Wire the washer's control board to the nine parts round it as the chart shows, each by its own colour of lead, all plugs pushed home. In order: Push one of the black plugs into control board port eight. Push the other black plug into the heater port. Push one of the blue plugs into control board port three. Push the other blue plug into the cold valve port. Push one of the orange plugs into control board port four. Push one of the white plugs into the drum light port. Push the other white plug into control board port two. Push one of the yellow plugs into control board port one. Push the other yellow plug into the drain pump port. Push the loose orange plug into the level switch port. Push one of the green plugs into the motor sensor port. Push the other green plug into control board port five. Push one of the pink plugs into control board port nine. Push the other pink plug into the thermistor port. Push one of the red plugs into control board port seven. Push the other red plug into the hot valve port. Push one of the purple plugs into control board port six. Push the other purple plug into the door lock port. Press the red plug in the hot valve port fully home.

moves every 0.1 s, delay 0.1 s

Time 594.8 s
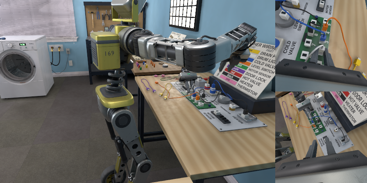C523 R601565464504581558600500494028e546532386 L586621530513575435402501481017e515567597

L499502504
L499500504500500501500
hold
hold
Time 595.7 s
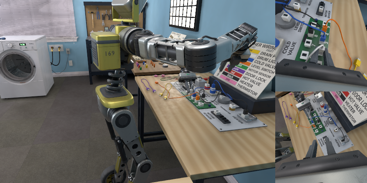C523 R602565465503581558600500494028e546532386 L586621531515566426402500480017e512571598

L499502500500502500500
L499503500501506501500
L500504499501501501500
L500506499501495501500
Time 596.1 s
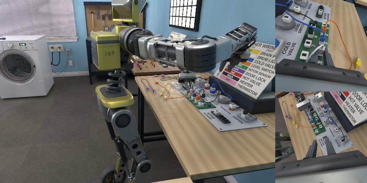C523 R602565465503581558600500494028e546532386 L586621531514564424402500483017e511572597

L500509498502498500500e501500500
L500512497502503501500e506499495
hold
L500507498501500500500
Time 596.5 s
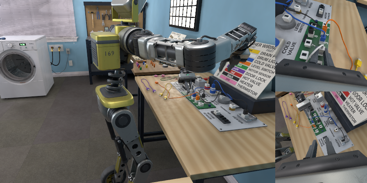C523 R601565465504581558600500494028e546532386 L586622531515565425402500481017e512572597

L499504499500499500500
L499500500499499500500
L499499500499500500500
hold
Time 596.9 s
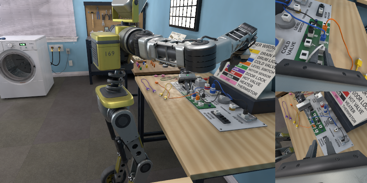C523 R602565464503581558600500494028e546532386 L586622531515564425402500481017e511572598

hold
L500500500500500500511
hold
L500498501
